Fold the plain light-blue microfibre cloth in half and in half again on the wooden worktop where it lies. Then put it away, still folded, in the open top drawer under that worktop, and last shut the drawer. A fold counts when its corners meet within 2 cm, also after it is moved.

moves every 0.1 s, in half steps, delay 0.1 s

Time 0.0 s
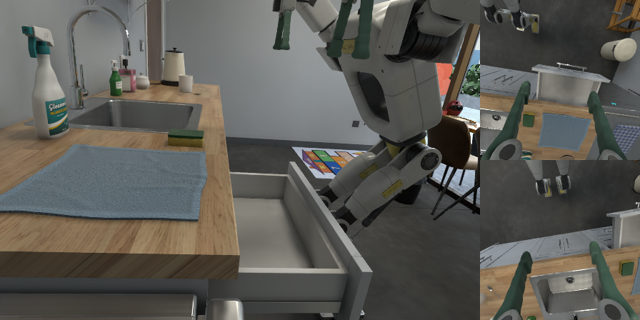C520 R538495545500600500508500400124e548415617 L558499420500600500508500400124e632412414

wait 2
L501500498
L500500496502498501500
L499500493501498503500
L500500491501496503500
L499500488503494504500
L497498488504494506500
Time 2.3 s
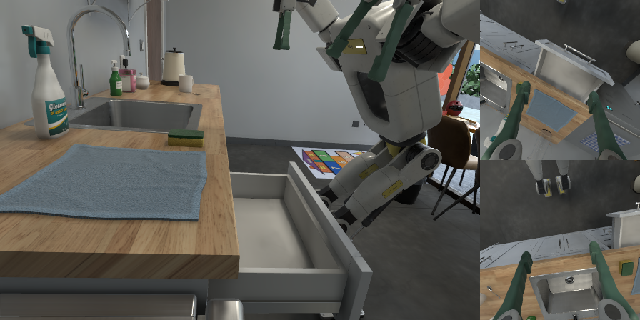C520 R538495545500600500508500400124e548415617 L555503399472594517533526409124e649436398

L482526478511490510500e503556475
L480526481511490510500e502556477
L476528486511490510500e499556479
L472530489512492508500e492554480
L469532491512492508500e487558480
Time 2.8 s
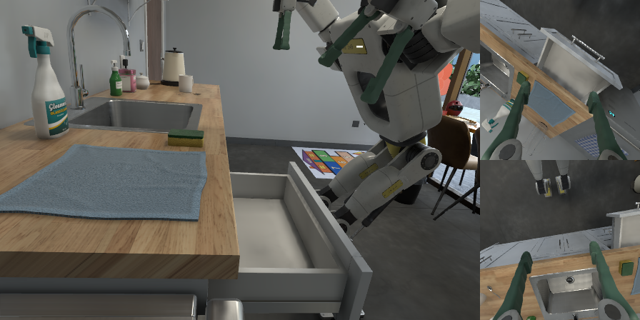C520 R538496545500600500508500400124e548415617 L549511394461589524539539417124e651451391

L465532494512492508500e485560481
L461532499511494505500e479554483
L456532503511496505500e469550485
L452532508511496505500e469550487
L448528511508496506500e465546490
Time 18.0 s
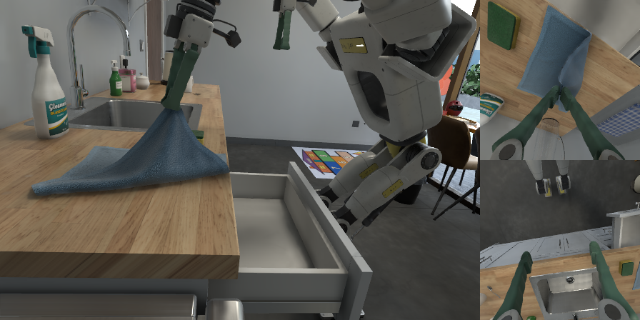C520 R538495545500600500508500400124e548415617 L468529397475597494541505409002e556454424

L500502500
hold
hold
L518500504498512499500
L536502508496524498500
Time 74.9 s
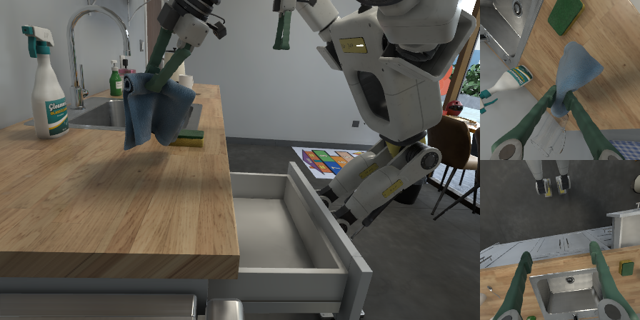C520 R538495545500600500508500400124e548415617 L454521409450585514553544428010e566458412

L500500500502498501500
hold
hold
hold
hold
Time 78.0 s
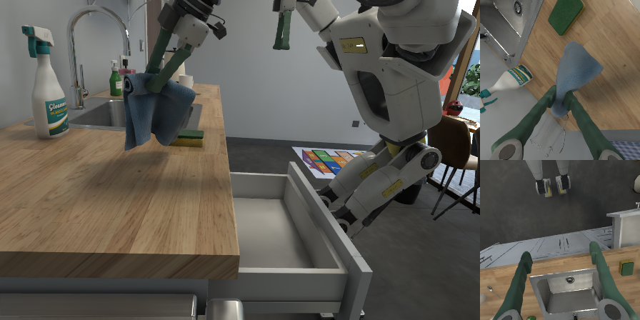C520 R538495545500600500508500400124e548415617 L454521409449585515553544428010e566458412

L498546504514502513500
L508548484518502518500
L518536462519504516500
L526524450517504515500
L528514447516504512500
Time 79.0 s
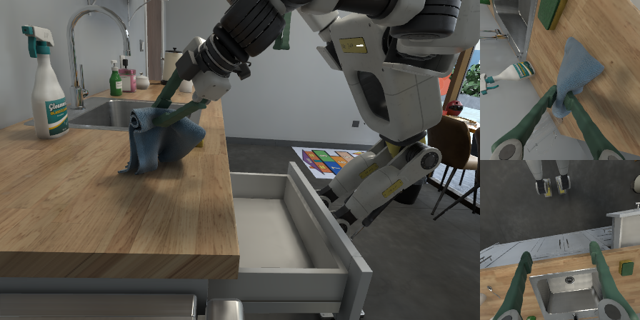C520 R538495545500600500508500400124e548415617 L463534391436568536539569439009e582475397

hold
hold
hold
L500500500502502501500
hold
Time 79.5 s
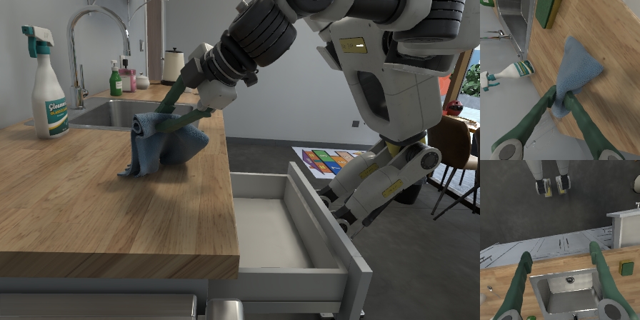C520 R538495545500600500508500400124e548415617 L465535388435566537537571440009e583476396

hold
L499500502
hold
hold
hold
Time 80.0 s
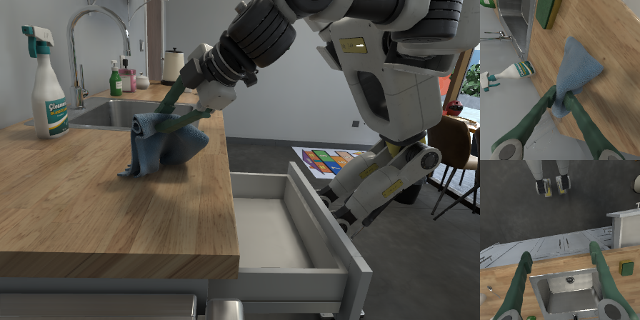C520 R538495545500600500508500400124e548415617 L465536388435566538536571440009e582476397

L511506477499500502500e510494494
L523510453498498504500e516502490
L530514439500496504500e516510490
L530522437500496504500
L530526437497498505500
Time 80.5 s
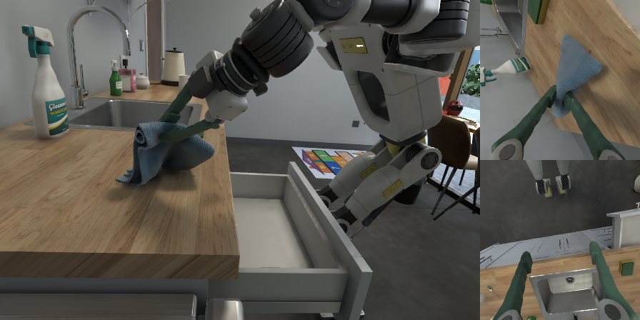C520 R538495545500600500508500400124e548415617 L470538378433565536536571440009e585477396

L530532441497496505500
L528540447
L526548450499498502500
L521556457
L517558460499498502500
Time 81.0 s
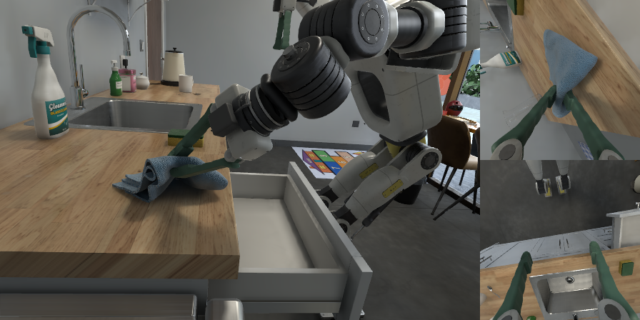C520 R538495545500600500508500400124e548415617 L478549363431564534535571439009e585483395

L515548465
L514534471500500500521
L508514484
L504498491
L503490493
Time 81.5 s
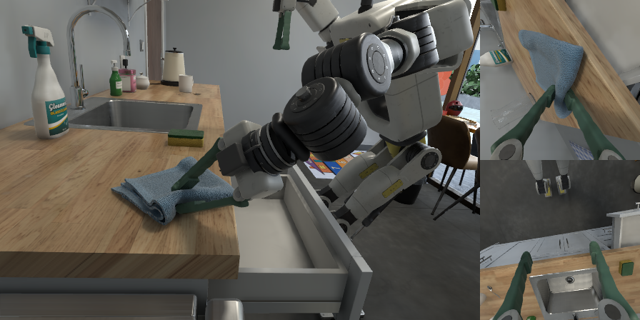C520 R538495545500600500508500400124e548415617 L481558356430564534535571439020e578492401

L505488489
L506486487
L506482487
L505472489
L504464491498500499503
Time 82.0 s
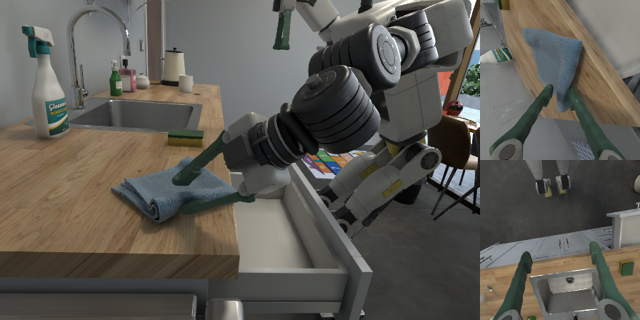C520 R538496545500600500508500400124e548415617 L483554353430563534535571439030e577492401

L503468499491498496500e514452485
L500474509484500492508e528440478
L503472517479500488500e540438473
L506468520475500483506
L505466522471502482500
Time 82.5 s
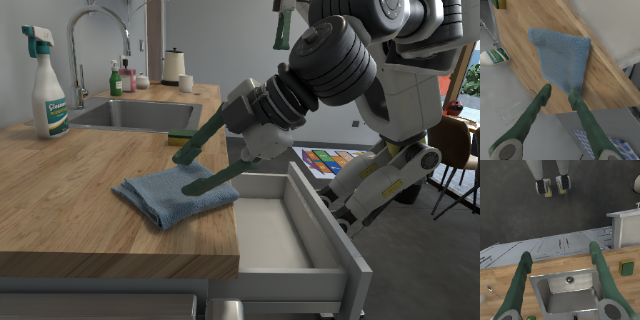C520 R538496545500600500508500400124e548415617 L483545355434572524540560431041e583480396

L503468521471502482503
L498472517473500482500
L496476513473500482500
L493480510473500482500
L491482509476500486503
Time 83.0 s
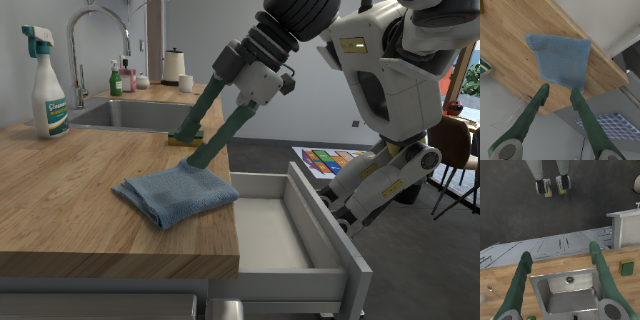C520 R538495545500600500508500400124e548415617 L483538359447585504547533418047e588468395

L493488505481500489500
L496492503486500491500
L497496501
L497498501498500499500
hold
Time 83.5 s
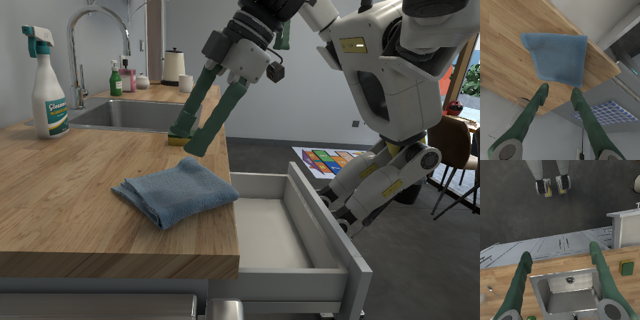C520 R538495545500600500508500400124e548415617 L482535360454589492549518415050e584464397

hold
L486504506496508503500
L472510513493516505497
L457516519491524509500
L449518522489528510495
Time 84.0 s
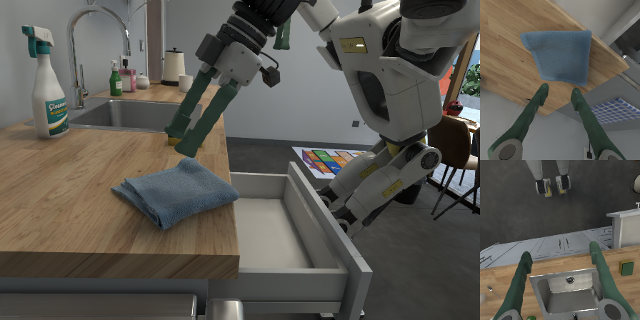C520 R538495545500600500508500400124e548415617 L478536362451587493542516411050e583464398

L447518523488530512500
L447520523487532514500
L447520523487532514500
L448518524488530512496
L451518523489528510500
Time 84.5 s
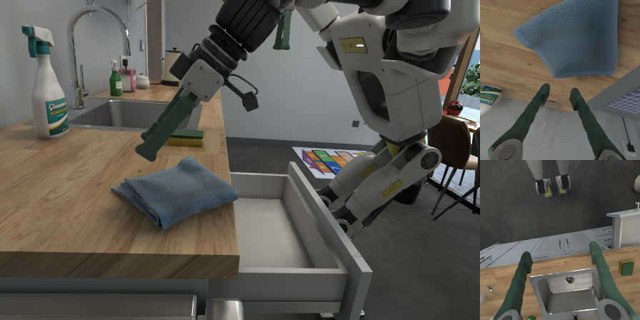C520 R538495545500600500508500400124e548415617 L463542369441581499512508401043e578469400

L455520520489526510500
L467524513491518509500
L481528507495510506500
L492530503498506504500
L496532503e497512501
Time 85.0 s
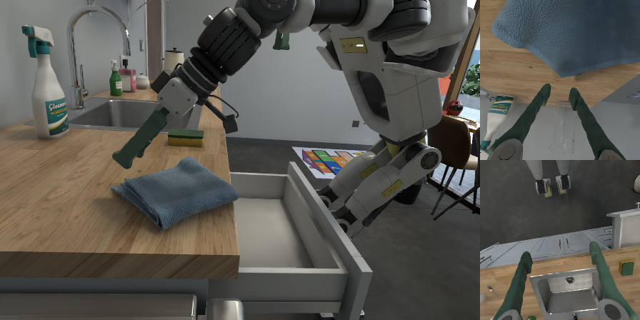C520 R538495545500600500508500400124e548415617 L454548372436577504494500400041e571475404

L499534502
L500532500
L501532498
L500526500
L500514500
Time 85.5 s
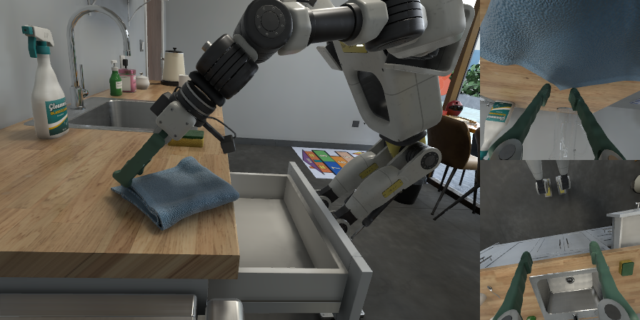C520 R538495545500600500508500400124e548415617 L454557373436577504494500400041e570479405

hold
hold
L501502498500500500490
L501502498500500500490
L500502500500500500490
L500502500500500500490
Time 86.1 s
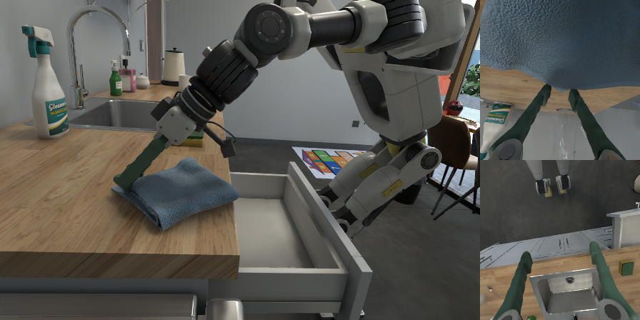C520 R538495545500600500508500400124e548415617 L454558373436576504494500400035e570480405

L499500502500500500490
L499500502500500500490
L500500500500500500490
L500502500500500500492
L500500500500500500494
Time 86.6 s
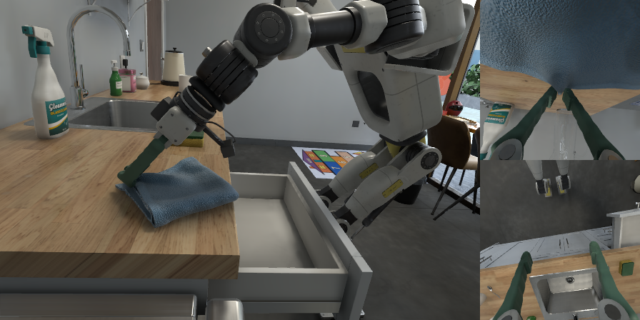C520 R538495545500600500508500400124e548415617 L454558373436576504494500400011e570480405

L500500500
hold
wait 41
L500502500
hold
L500502500
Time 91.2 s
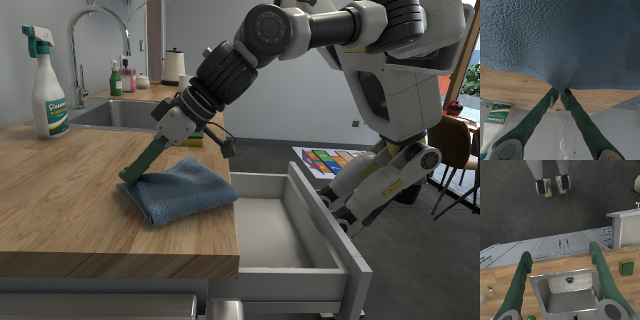C520 R538495545500600500508500400124e548415617 L454558373436576504494500400004e570480405

hold
L500502500
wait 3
L502484496
L503468493
L506460492
L505462494
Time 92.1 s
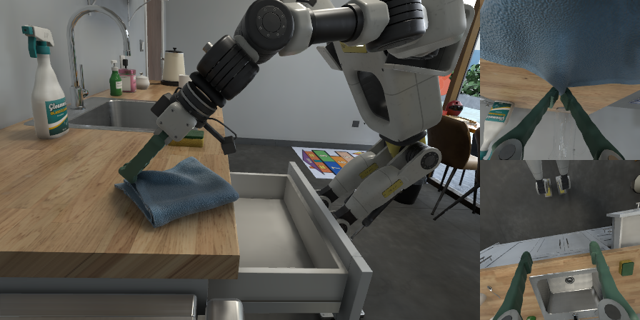C520 R538496545500600500508500400124e548415617 L454555372436576504494500400004e571479404

L503464495
L503472495
L502484496
hold
hold
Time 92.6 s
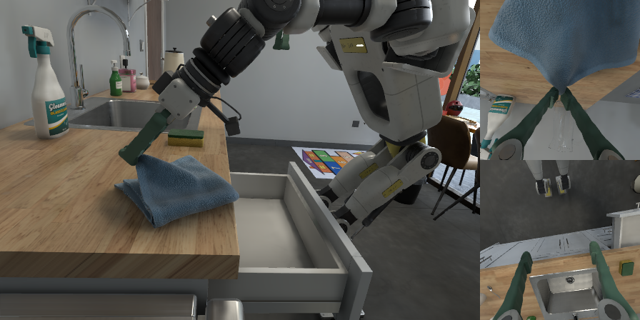C520 R538495545500600500508500400124e548415617 L456547370436576504494500400004e572475404

hold
L515498505
L531498509
L539498508
L531498509
L517500506501502498500
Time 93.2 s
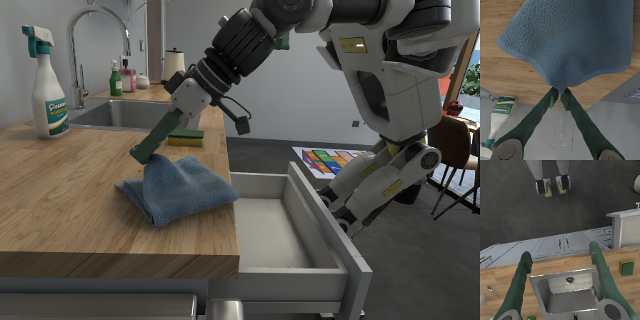C520 R538495545500600500508500400124e548415617 L461547372436576504494500400004e580474399

hold
hold
hold
L484510501
L468518507e460506523
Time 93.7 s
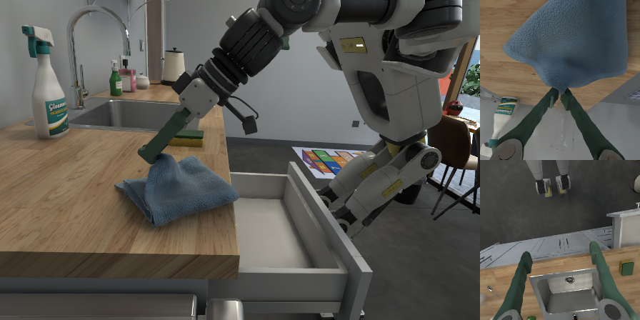C520 R538496545500600500508500400124e548415617 L463547372436577504493500400004e582473397

L460524509500498500500e457510526
L466526506e464516525
L476526504e472518522
L483520503e479516516
L490524502e487518514
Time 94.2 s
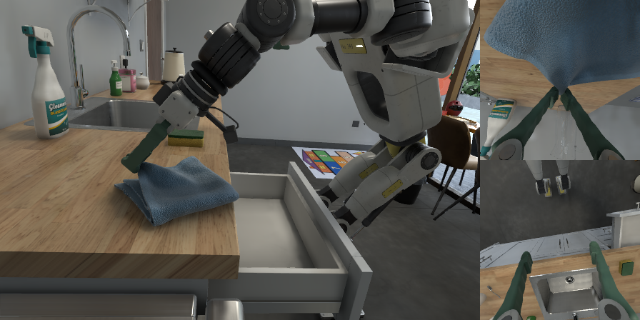C520 R538495545500600500508500400124e548415617 L454553374436577504494500400004e572477404

L488520501e490514511
L494516499e497510507
Le501502503
hold
hold
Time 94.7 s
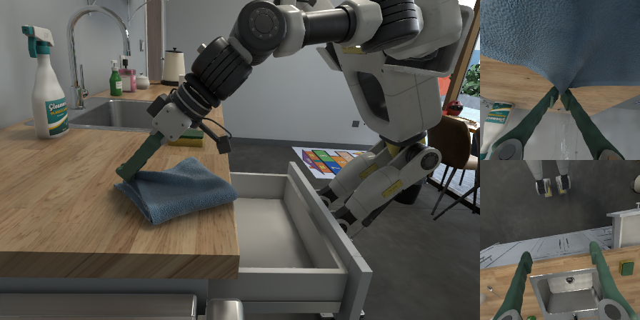C520 R538495545500600500508500400124e548415617 L452557374436577504494500400004e569480406

L495498502499500502520
L490498502
L490498502
L490496502
L488492501
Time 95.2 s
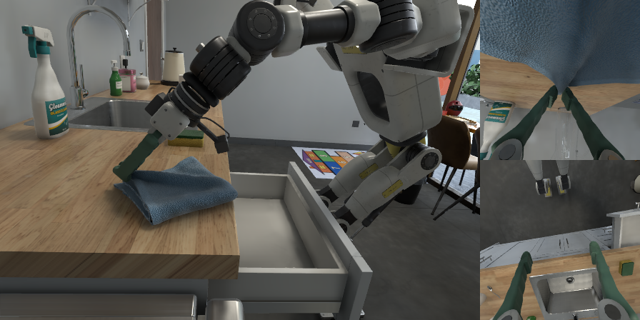C520 R538495545500600500508500400124e548415617 L451557374435576504494500400014e568480407

L488486501
L491478500
L496468498500500500505
L504458495501496498500
L515452487502490496511
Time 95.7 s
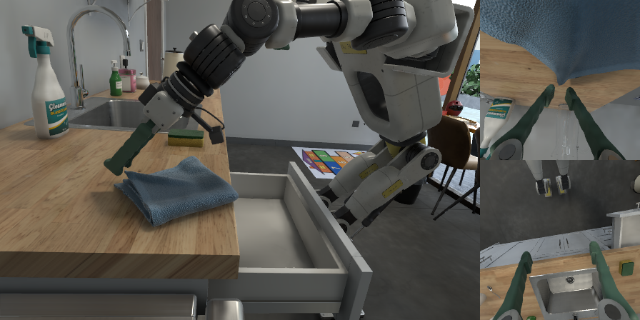C520 R538496545500600500508500400124e548415617 L449552374436576504494500400024e565478409

L533460474501482494500
L546472460500472491509
L552478456501468489500
L551482458503468490503
L542486465502474492500
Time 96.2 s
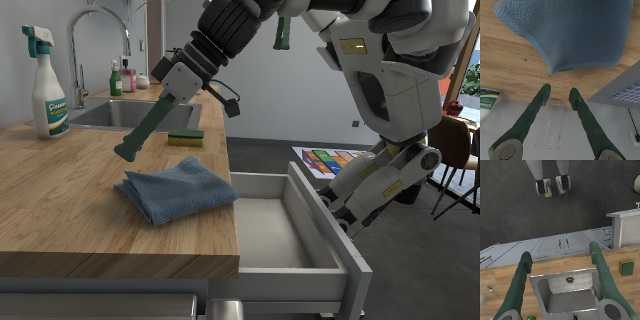C520 R538495545500600500508500400124e548415617 L458542367441580492514500401042e572470404

L529490476501482494500
L515494487500490496500
hold
hold
hold
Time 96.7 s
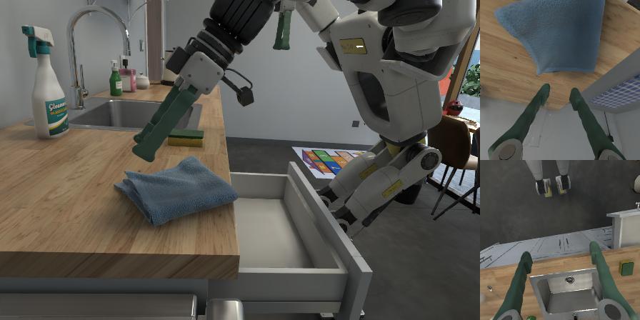C520 R538495545500600500508500400124e548415617 L465540361446583484528500404044e575468403

hold
L485510517500512504484
L470518534498524508466e502510496
L461526543497530512500e502516496
L458528546498532513460
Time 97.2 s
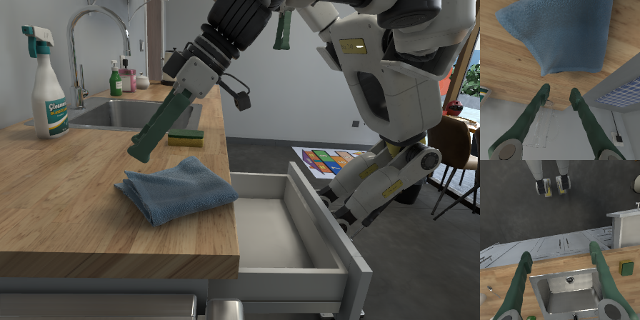C520 R538495545500600500508500400124e548415617 L462542365443581489520500402043e575469403

L462538542499526511468
L471546533499516506500
L480540519
L489532508501502503500
L498526504
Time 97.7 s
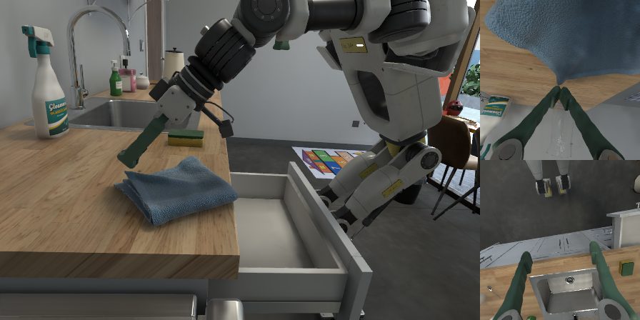C520 R538496545500600500508500400124e548415617 L453552374436577499501500400000e571476405

L500524500
L500524500
L500524500
L498514499
L500500500
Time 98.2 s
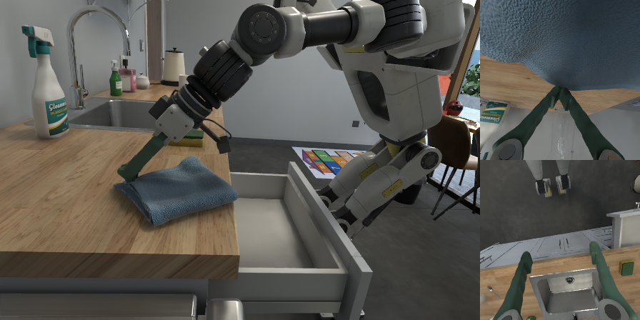C520 R538495545500600500508500400124e548415617 L452559375435576500501500400000e570480405

L500478500
L504458497501498498512
L522442486503490495500
L543438476505480489528e523446484
L555446469507474486500e520450485
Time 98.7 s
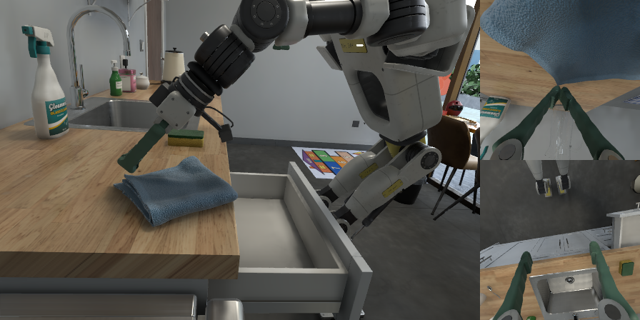C520 R538496545500600500508500400124e548415617 L454551373437577498504501400004e572476404

L562456463508470484527
L560464462506470483500
L558466463506472483514
L547472472507476486500
L534480481505482489500
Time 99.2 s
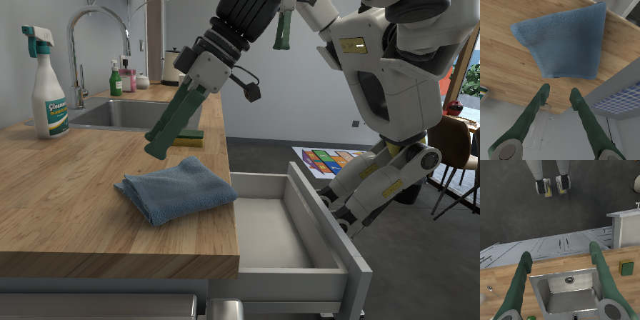C520 R538495545500600500508500400124e548415617 L470539364449586488530505405050e578465401

L517492493
L504498497
hold
L500500500
L498502504500500500487
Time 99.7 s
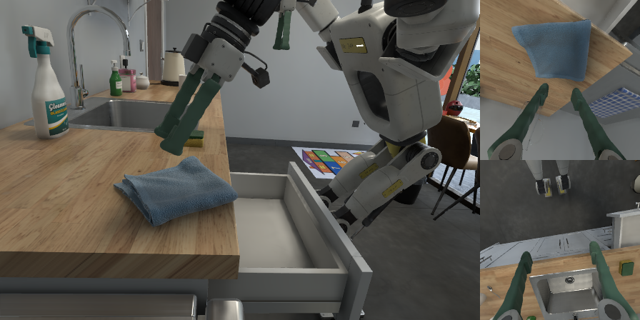C520 R538495545500600500508500400124e548415617 L474536362454588486538505408050e577463402

L484512515497506505500
L465524526493514510471
L455532534490520515500
L450536540491522518473
L447538541491522518500e504526491
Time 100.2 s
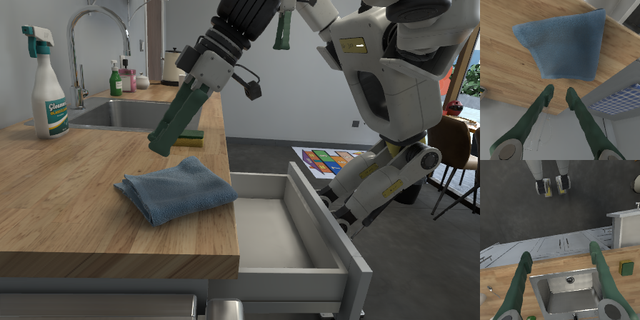C520 R538495545500600500508500400124e548415617 L468541367448584487529503404022e579467400

L449538537492520516487
L457542530495514511500
L465542517497506507500
L479536507
L490526502
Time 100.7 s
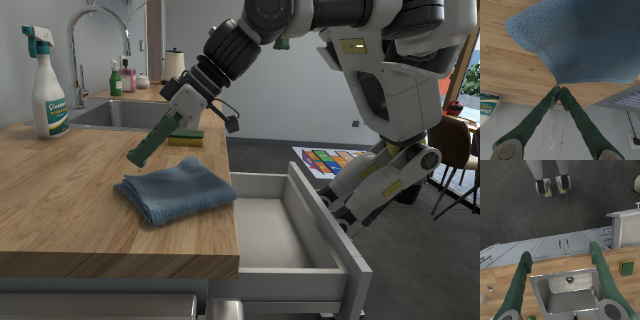C520 R538495545500600500508500400124e548415617 L456552375437577490515500401000e576474401

L498520499
L500520500
L496512498
L491504496
L489500495
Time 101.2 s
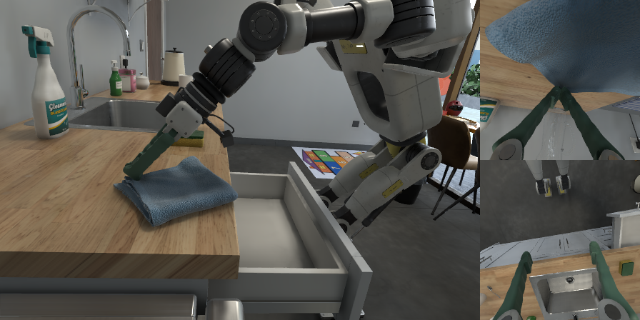C520 R538495545500600500508500400124e548415617 L454557375437577490515500401000e574478402

L489500495
L495496496
L499490497
L501472498
L504456495501498498514
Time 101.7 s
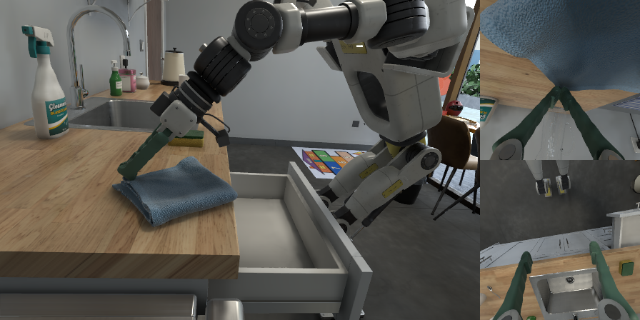C520 R538495545500600500508500400124e548415617 L452556374437577490515500401000e571478404

L527450486505492494500
L550452475508484488529e519454489
L566456465510480483500e518454491
Re500500500 L571460463511480481536
L573468464511480481500
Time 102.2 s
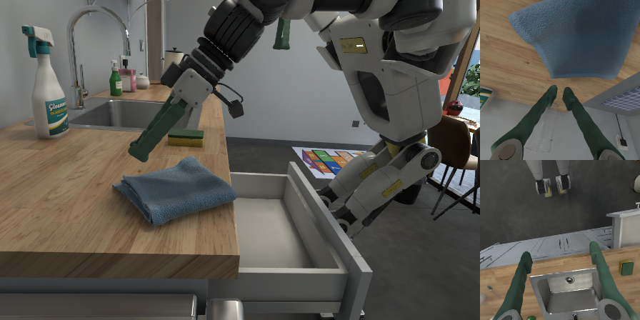C520 R538495545500600500508500400124e548415617 L461544369443582488525504403020e576469402

L562464468510480485516
L555480473507482486500
L536482482505488489500
L518492491
hold
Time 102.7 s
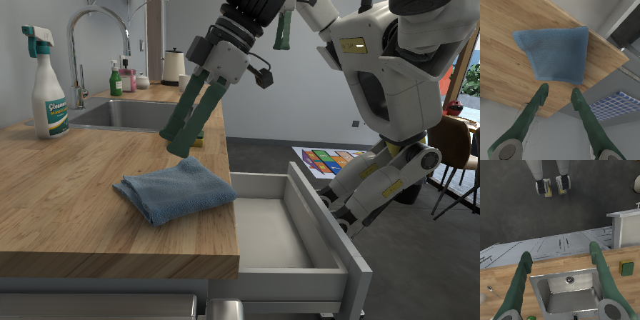C520 R538495545500600500508500400124e548415617 L477537361456589487541507409050e578462402

L500500500
hold
L497500501
L488506507498510504500
L475512515497520507500
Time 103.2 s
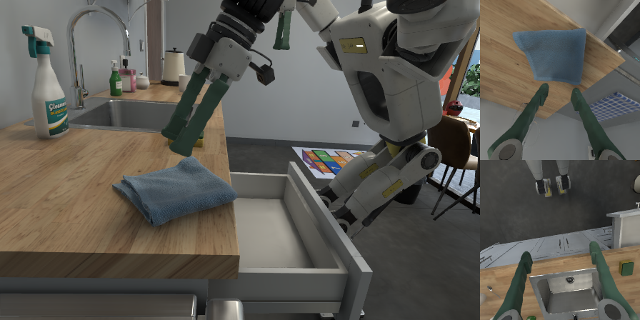C520 R538495545500600500508500400124e548415617 L477536361457589488540507409050e577462402

L466518519495526511500
L460520523496528513500
L460520523496530513500
L458518522495532515500
L459520525495532515500
